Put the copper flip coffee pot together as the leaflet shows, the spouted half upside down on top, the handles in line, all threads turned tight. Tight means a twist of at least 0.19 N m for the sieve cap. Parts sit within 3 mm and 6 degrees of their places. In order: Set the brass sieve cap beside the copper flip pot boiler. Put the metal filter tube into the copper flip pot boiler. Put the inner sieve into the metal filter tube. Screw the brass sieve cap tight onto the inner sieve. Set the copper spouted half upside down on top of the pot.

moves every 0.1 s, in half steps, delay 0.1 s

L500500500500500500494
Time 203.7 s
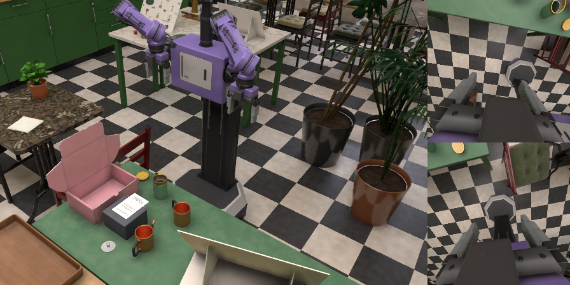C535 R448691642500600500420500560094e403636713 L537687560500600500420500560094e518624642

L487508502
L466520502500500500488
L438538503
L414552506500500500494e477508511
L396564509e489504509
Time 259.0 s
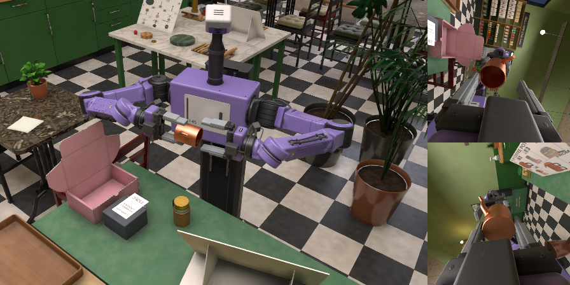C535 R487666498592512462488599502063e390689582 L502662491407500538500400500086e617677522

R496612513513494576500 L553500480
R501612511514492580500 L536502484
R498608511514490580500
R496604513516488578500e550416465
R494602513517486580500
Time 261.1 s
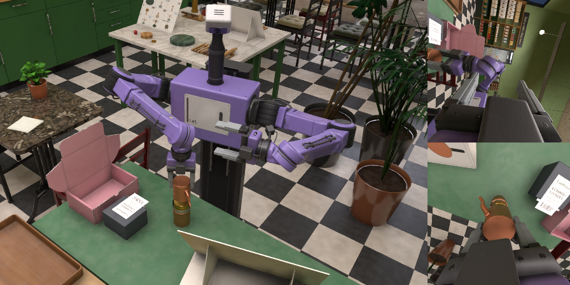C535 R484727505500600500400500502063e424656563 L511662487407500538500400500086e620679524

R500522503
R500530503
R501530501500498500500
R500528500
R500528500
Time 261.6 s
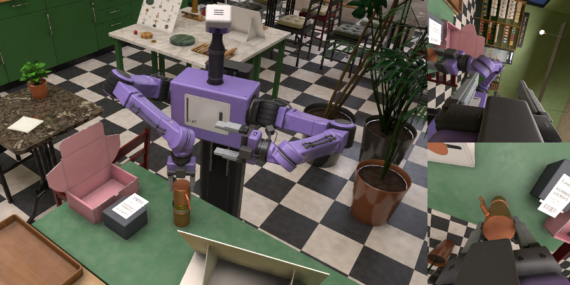C535 R484733505500600500400500501063e424658561 L511662487407500538500400500086e620679524

R499526501
R499526501
R500526500
R500526500
R500526500
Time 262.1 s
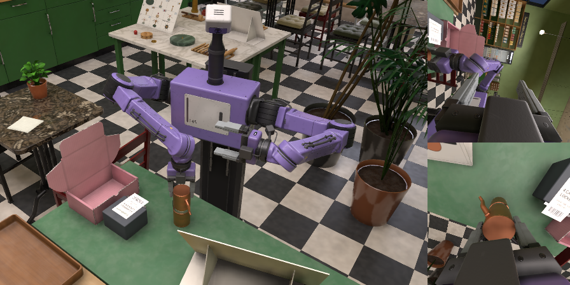C535 R484739505500600500400500501063e423661560 L511662487407500538500400500086e620679524

R500524500
R500516500
hold
R499504501
hold
hold
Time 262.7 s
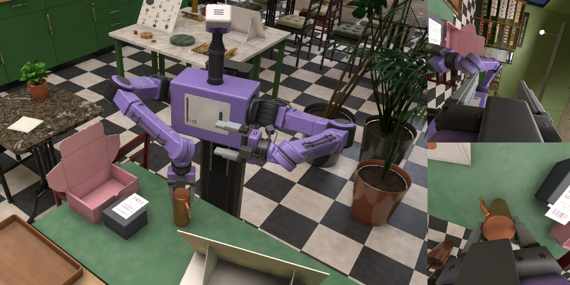C535 R483742505500600500400500501063e423663559 L511662488408500538500400500086e620679524

R500500500 L500500500
hold
hold
hold
R500500500500500500521
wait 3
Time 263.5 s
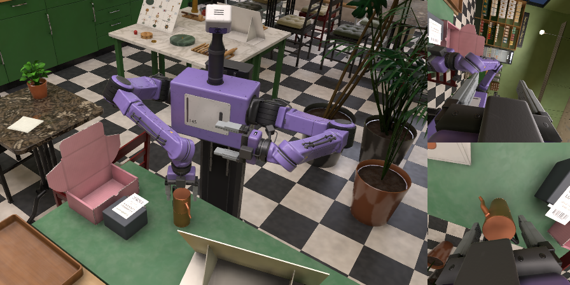C535 R484742505500600500400500501084e423663559 L511662487407500538500400500086e620679525

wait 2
R500498500
R499484501
R499462501
R499430501
R501404501
R501392501
R501392501
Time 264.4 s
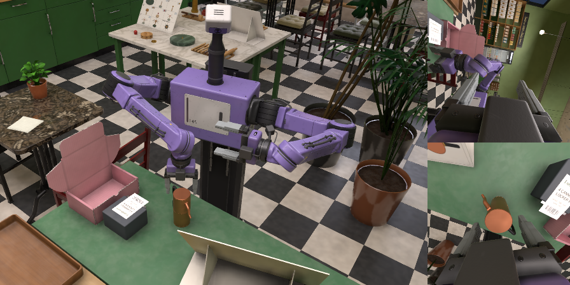C535 R483729505500600499400500501084e423656563 L511662487408500538500400500086e620679525

R500412500
R500434500
R499464501
hold
R500496500
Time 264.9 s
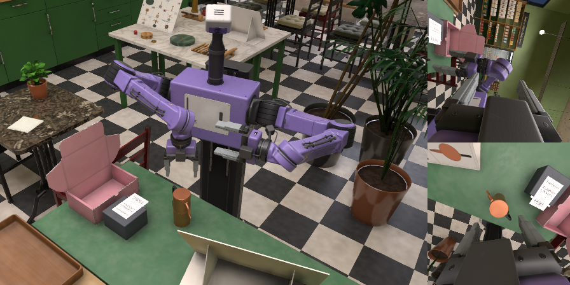C535 R484713506500600500400500501084e425650566 L511662487408500538500400500086e620679525

hold
hold
hold
hold
hold
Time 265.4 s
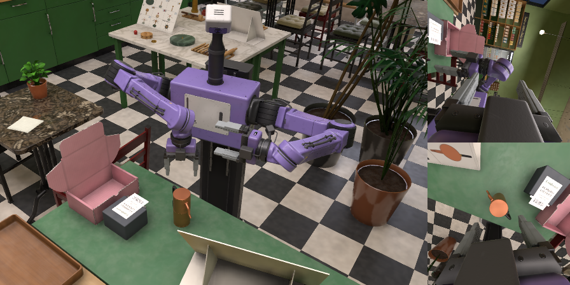C535 R484713506500600500400500501084e425650566 L511662487408500538500400500086e620679525

hold
hold
hold
hold
hold
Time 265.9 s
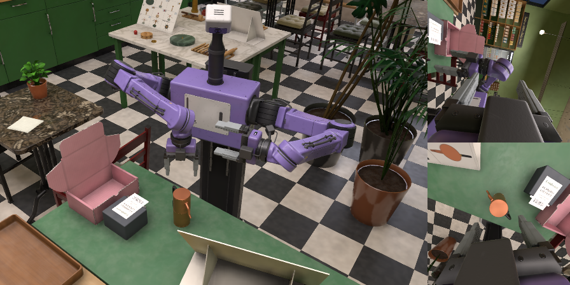C535 R484713506500600500400500501084e425650566 L511662487407500538500400500086e620679525

done
